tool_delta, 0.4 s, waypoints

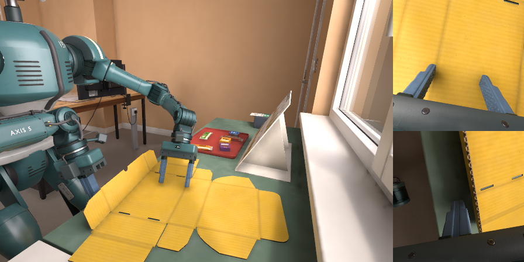R -249 342 489, 33 94 -7, 92 -33 -22, 0. L -58 362 614, -12 88 -47, -97 1 26, 75. Base. Camera 380, 1 30 95, 100 -3 0

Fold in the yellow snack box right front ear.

R456528528495496510500 L494504512500497501501 B500500500
